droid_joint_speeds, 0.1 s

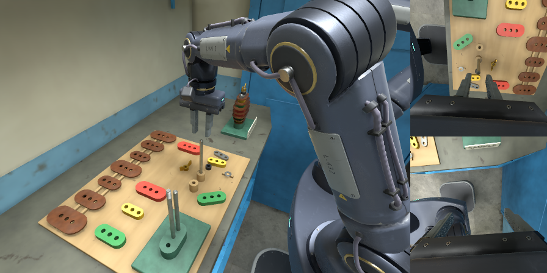R joints -3 -30 -3 113 -22 97 -2, 199 -321 288, 0 0 -100, 0 -100 0, 110. L joints -22 34 13 80 -24 79 -50, 472 34 205, 0 0 -100, 100 -1 0, 30. Torso joints 500. Base. Camera 250 502 534, 34 -76 -56, -91 -42 2

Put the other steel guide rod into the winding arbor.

[0.00, 0.00, 0.00, 0.00, 0.00, 0.00, 0.00, 0.00, 0.03, 0.01, -0.01, 0.10, -0.01, -0.11, 0.02, 0.72, 0.000, 0.000, 0.000, 0.00]
